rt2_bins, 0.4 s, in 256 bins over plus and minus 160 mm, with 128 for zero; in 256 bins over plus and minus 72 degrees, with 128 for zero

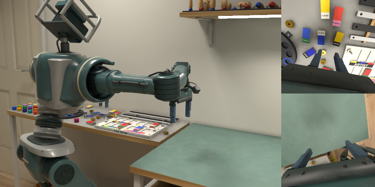R 361 -383 162, 1 0 -100, -99 -14 0, 110. L 433 289 85, 0 0 -100, 20 -98 0, 40. Base. Camera -618 -1192 514, 66 72 -19, 74 -68 1

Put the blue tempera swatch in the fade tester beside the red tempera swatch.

0 128 128 128 128 128 128 0 132 197 119 127 128 126 162 128 128 128
